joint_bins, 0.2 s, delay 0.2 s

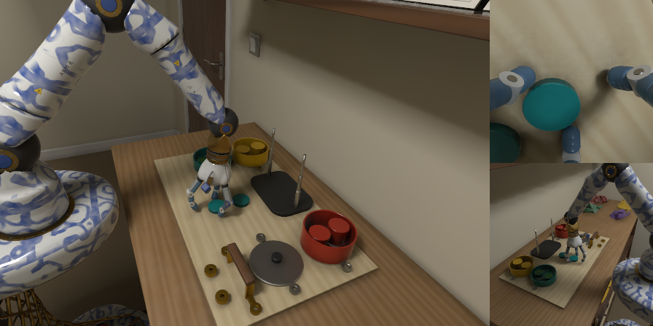R joints -2 37 -9 110 8 42 -124, 462 -34 31, -14 1 -99, -39 92 6, 68, tips 0 -42 147, 36 21 147, -36 21 146. Torso joints 581. Base. Camera 242 -639 589, 39 74 -54, 90 -44 5

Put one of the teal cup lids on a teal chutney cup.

128 128 128 128 128 128 128 110 128 133 128 124 125 128 132 126 128 128 128 128 128
